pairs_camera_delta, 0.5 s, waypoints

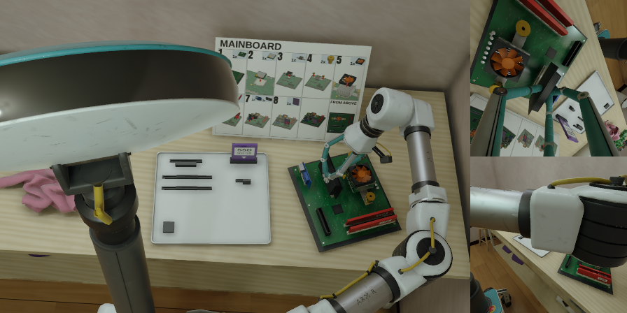R 251 42 1553, -36 54 76, -89 4 -46, 8, tips 0 -21 198, 3 4 199, -4 4 199. Base. Camera 1472, 3 -48 -88

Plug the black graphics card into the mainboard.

position x=-2 y=+4 z=+3 rotation rx=+1.9 ry=+3.0 rz=-2.1 grip=+26 thumb thumb_x=+0 thumb_y=+26 thumb_z=-9 index index_x=-32 index_y=-20 index_z=-19 middle middle_x=+32 middle_y=-20 middle_z=-19 | base forward=+0 left=+0 turn_left=+0.0
